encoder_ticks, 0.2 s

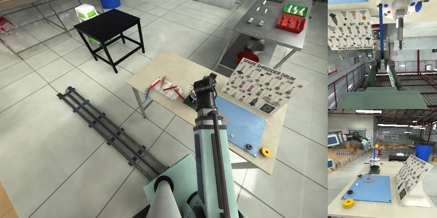R joints -58 104 15 15 -38 -56 44, 487 475 301, 80 32 -50, -37 93 1, 7. Torso joints 668. Base. Camera -10 226 783, 26 42 -87, 85 -53 0
1391,3227,15,15,1616,1413,2550,7,668,0,0,2048

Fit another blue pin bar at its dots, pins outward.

1391,3220,14,14,1613,1419,2555,0,668,0,0,2048
